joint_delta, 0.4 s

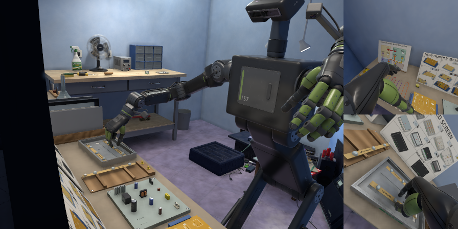R joints -2 63 -3 102 50 -54 7, 450 -460 34, 2 -14 -99, 99 10 0, 7, tips 15 31 124, 16 62 125, 6 44 73, -10 40 65, -22 39 58. L joints 65 76 -25 125 72 -94 91, 438 328 388, 36 -42 -84, -76 -65 1, 96, tips 15 12 123, 21 -106 124, 4 -106 125, -13 -107 122, -28 -104 102. Torso joints 408. Base. Camera 885 568 513, -56 -78 -29, -82 57 5

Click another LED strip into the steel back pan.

R500502502502502498500502t500498500i500501500m500500501r500500501l500500501 B500500500
